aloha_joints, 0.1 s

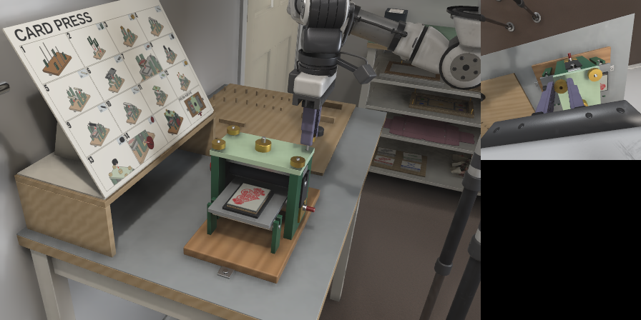R joints 3 102 -76 111 -73 98 -68, 499 358 200, 0 0 -100, 3 100 0, 24. Torso joints 618. Base. Camera 357 1095 550, 30 -82 -48, -93 -37 4
[0.058, 1.782, -1.330, 1.941, -1.282, 1.716, -1.184, 0.22, 0.618, 0.000, 0.000, 0.000]

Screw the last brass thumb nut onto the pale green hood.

[0.059, 1.775, -1.339, 1.947, -1.292, 1.708, -1.182, 0.11, 0.618, 0.000, 0.000, 0.000]
